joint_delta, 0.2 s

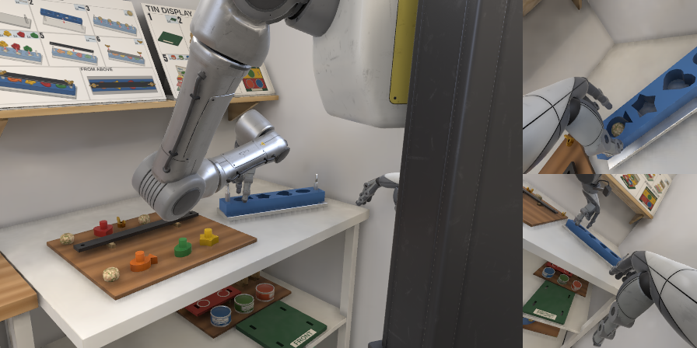R joints -34 13 -29 133 -4 -41 1, 357 -160 62, 31 12 -94, 88 33 34, 104, tips 9 -10 133, 25 112 135, 7 113 135, -11 113 131. L joints 22 23 -46 103 -2 -80 59, 603 136 64, 2 4 -100, -100 -9 -3, 41, tips 12 -13 134, 20 -92 137, 7 -49 67, -11 -46 60. Torso joints 902. Base. Camera -485 400 415, 93 -27 -25, -28 -96 2

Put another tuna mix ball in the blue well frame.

Ri500500500m500500500r500500500 L501501501502501498499502t500500500i499493499m500501506r500501506 B500500500
